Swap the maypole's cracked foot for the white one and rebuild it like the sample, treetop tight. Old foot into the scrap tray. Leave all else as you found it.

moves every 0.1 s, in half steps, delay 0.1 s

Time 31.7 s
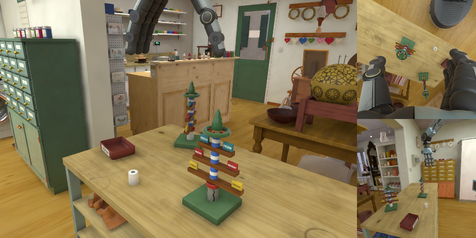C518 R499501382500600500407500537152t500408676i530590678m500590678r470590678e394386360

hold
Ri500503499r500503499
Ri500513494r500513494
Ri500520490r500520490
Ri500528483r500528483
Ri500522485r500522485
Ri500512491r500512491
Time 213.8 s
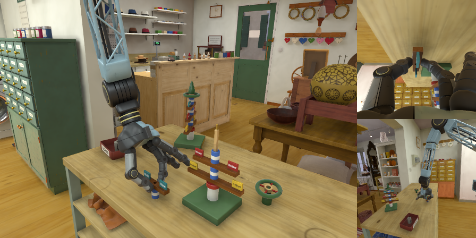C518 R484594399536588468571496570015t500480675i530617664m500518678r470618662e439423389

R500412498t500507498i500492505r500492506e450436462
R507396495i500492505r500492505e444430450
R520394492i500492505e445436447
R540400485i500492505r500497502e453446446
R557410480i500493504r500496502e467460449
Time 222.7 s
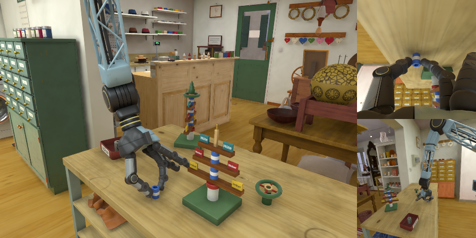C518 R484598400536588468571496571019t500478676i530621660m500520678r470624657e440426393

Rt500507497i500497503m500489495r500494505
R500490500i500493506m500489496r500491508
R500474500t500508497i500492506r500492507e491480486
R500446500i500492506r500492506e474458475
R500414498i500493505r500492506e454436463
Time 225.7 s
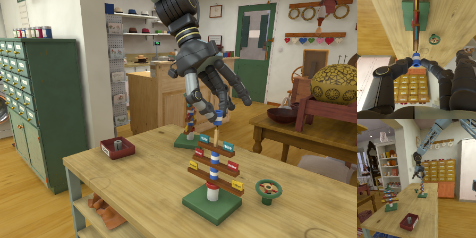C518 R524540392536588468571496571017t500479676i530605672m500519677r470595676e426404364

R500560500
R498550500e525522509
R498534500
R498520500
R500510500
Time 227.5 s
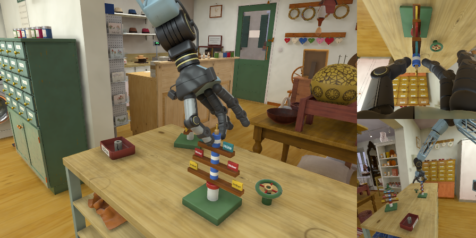C518 R523554392537588468571496571028t500473676i530607670m500524678r470600673e432410368

R500492500t500497500i500510492m500503500r500514490
R500478500t500494500i500506495m500506500r500510492
R502454500t500491500i500504497m500509500r500507494
R504430501502500502500t500489500m500510500r500504497
R518428501505500505500t500489500m500511500
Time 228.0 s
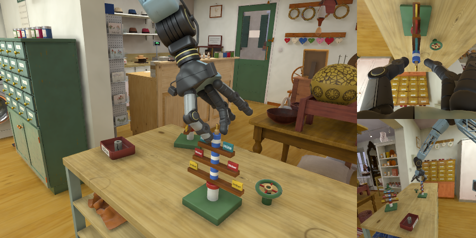C518 R524550391537587468571496571041t500467676i530624658m500531678r470622659e430408367

R538448503510500510500t500488500m500511500e508500457
R565482502515500517500t500488500m500512500
R585514502520498522500t500489500i500502498m500511500
R597534503523498527500
R603542504525498527500e592596475
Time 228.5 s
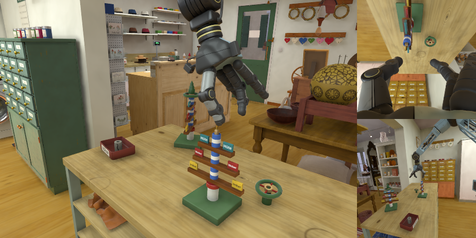C518 R535540392527594477571497571074t500451676i530623659m500548678r470625657e435411357

R603548504526500525500e585600502
R597552507524500523500e578602519
R582560506520498520500t500499500e574608518
R562580504516498513500i500503497e563604510
R538600501511500508500
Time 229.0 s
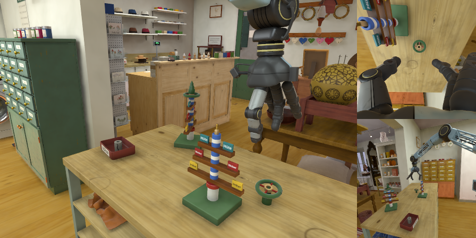C518 R559552394505600497571499571081t500447676i530623659m500551678r470625657e457437356

R516608501
R504604499
R500594500
R498576500
R498552500
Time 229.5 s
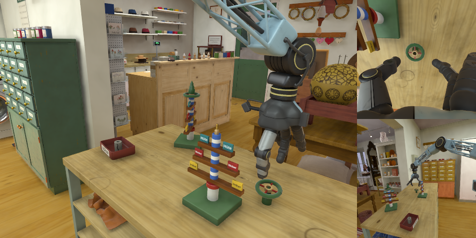C518 R564578394501600502571499571081t500447676i530622659m500551678r470625657e467456357

R498530500
hold
R500502500
hold
hold
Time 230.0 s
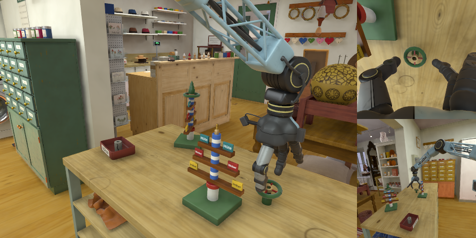C518 R564585394501600502571498571081t500447676i530622659m500551678r470625657e468460358

R498504498507500495500
R495510495514500489500
R494520491520500483500
R494526491522500482500
R495530495517500487500
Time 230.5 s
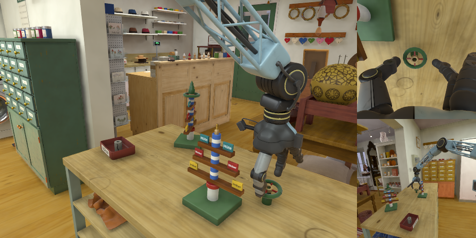C518 R563588393509599511570486570081t500447676i530622659m500551678r470625657e467456352

R498524498
R500514502
hold
hold
Rt500503500i500502498m500496500
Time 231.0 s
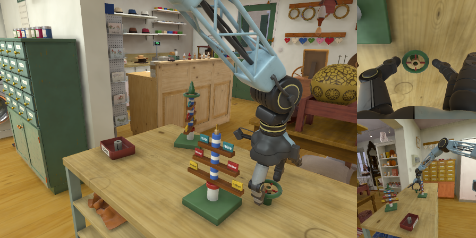C518 R563592393514598516569479569081t500447676i530622659m500551678r470625657e467457347

Rt500505500m500495500
Rm500495500
Rt500505500i500503497m500495500
Rt500505500m500495500
Rt500505500m500495500
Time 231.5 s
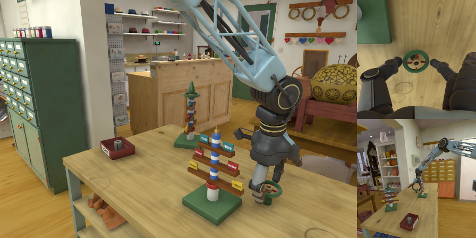C518 R563592393514598516569479569070t500452676i530621660m500545678r470625657e467457347

Rt500503500i500503497r500499501
Rt500506499i500500499m500491499r500496503
Rt500508499i500496503m500488498r500493506
Ri500493505r500493506
R498492500t500498501i500510491m500505501r500504496
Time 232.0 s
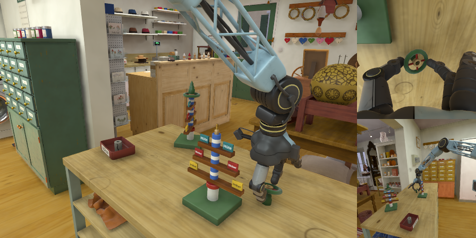C518 R563592393514598516569479569051t500459675i530615665m500534677r470620661e467457347

R500478500t500496501r500506495
R500478500
Ri500508493m500504500
hold
R500500500i500503498
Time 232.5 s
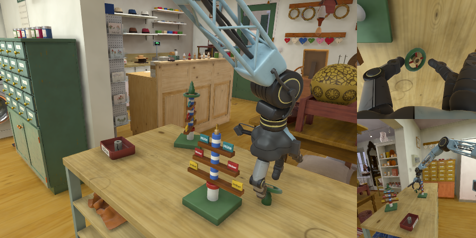C518 R563589393514598516569479569061t500457676i530624658m500541678r470625657e466455346

Rt500497500i500500499m500502500
Rt500494500i500499500m500505500
Rt500491500m500508500
Rt500490500m500509500
Rm500507500
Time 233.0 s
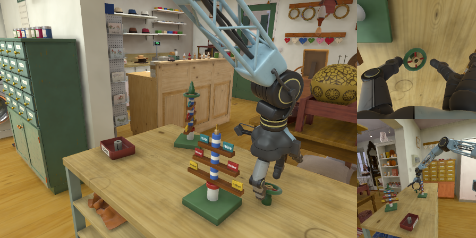C518 R563589393514598516569479569073t500451676i530624657m500547678r470625657e466455346

Ri500500501
hold
Ri500500501
hold
hold
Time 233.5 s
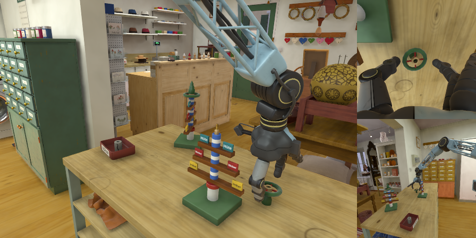C518 R563589393514598516569479569083t500446676i530624657m500552678r470625657e466455346

R500502500493500505500i500501499
R502506502486500509500i500502498
R503512507479500514500
R501514504475500515500
R500512502477500514500
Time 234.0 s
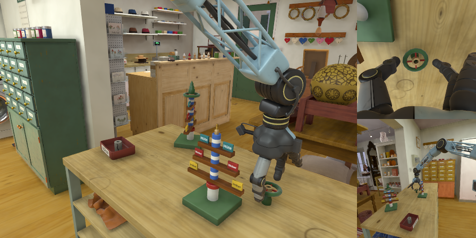C518 R563591393506600506570491571084t500445676i530623659m500552678r470625657e468458353

R502506502484500509500
R500502500491500504500
R500500500
hold
hold
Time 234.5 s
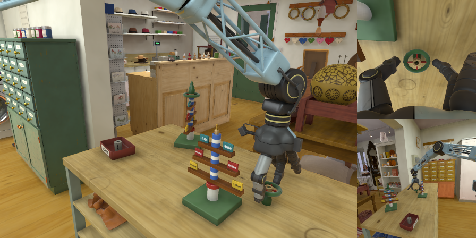C518 R563592393500600496570502571084t500445676i530623659m500552678r470625657e469464362

hold
Rt500503500i500502498m500496500
Rt500506500m500493500
Rt500510500m500490500
Rt500504500m500495500
Rt500505500m500495500
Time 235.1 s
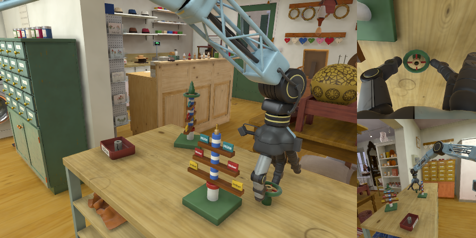C518 R563592393501600496570502571070t500451676i530622660m500545678r470625657e469464362

Rt500501500m500498500
Rt500505499i500501499m500493499r500498502
Rt500507499i500496503m500489499r500493506
Ri500492506r500491508
Rt500508499i500492506m500488498r500491507
Ri500495504r500492506
Ri500499501r500493505
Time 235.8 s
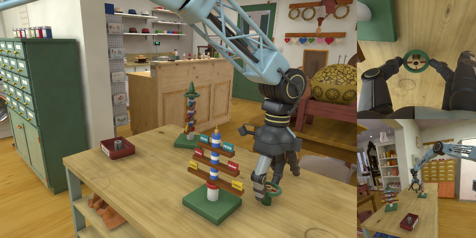C518 R563592393501600496570502571067t500453676i530610669m500543678r470616664e469464362

Rr500497502
R500496500
R500484500i500499501r500501499
R500466500
R498436500
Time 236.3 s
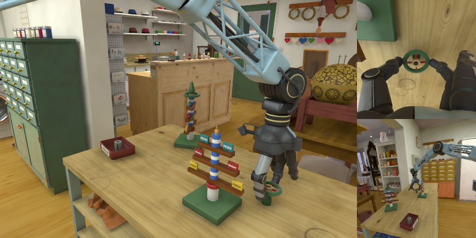C518 R563591393501600496570502571067t500453676i530609670m500543678r470605672e469463362

R498410500
R492392500
R486390499
R472392499
R458398498e460420484
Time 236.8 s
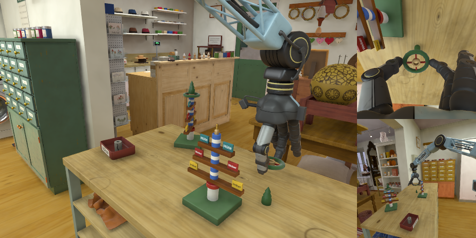C518 R562570393501600497570502571067t500453676i530608670m500543678r470603674e463449361

R442404497e451414480
R430414494e445412481
R418426494
R409436495
R403448493
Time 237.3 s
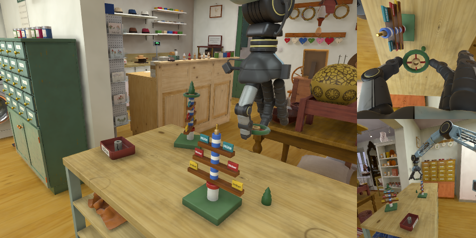C518 R547547392502600497570501571067t500453676i530608670m500543678r470603674e450426356

R408458492
R422472493
R442486495
R466504497
R484514499
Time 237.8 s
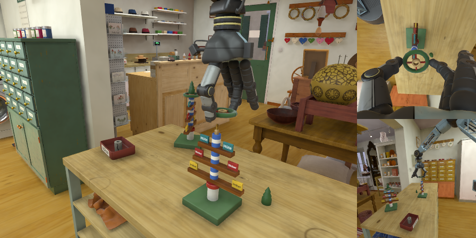C518 R526537391501600497570501571067t500453676i530608670m500543678r470603674e434409354

R496514501
hold
R500500500
hold
hold
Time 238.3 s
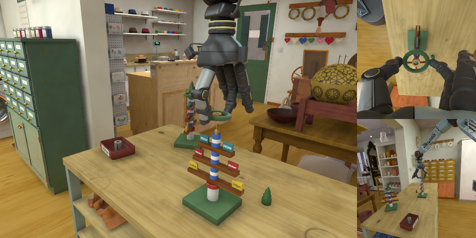C518 R524539391501600497570502571067t500453676i530608670m500543678r470603674e434409354

R500508498504500501500
R502518498508502500500
R503526496508502500500
R502528500
R500530502502500498500
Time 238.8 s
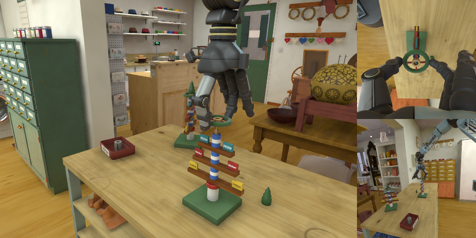C518 R525543390501600501571499570067t500453676i530608670m500543678r470603674e435410352

R500532502e513512494
R498526498
R498518498
R500508500
hold
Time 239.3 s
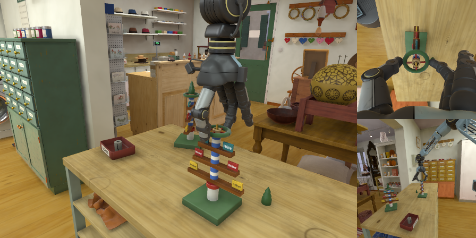C518 R525550390501600501571498570067t500453676i530608670m500543678r470603674e438413351

R500500500
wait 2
Rt500504499m500494499r500503498
Rt500499500m500499500r500501500
Rm500501500
Rt500499500
Rt500499500m500501500r500501500
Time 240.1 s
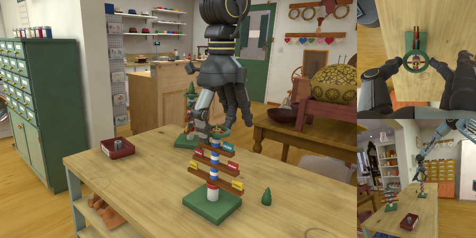C518 R525550390501600501571498570069t500452676i530608670m500544678r470602674e438413352

Rt500499500i500501499m500501500
Rt500495500i500503498m500506500r500503498
Rt500494500i500510493m500507500r500509494
Rt500495500i500510492r500516489
Rt500498500i500511491r500513491
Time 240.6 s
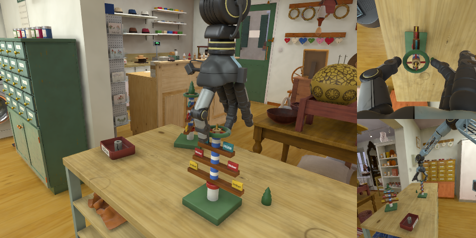C518 R525550390501600501571498570078t500448676i530612668m500549678r470605673e438413352

R500492500i500509492m500501500r500507495
R500478500500498500500i500509492r500505496
R508460502500496500500i500505496r500505495
R524448503500490500500i500503497
R546456503500482502500t500503500i500505495m500496500r500507494
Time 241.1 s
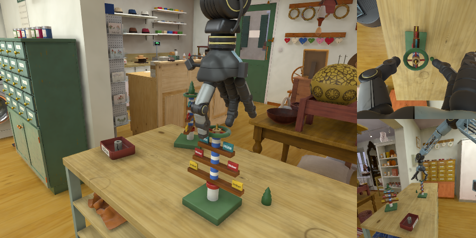C518 R525546391501600501570498571082t500446676i530620661m500552678r470618663e436412351

R571480504500472502500t500507500m500493500
R587506505498466502500t500510500m500490500r500507494
R595518506498464500500t500512500i500501499m500489500
R594524508498464500500t500512500m500488500
R594528508500464500500t500512500m500488500e569590503
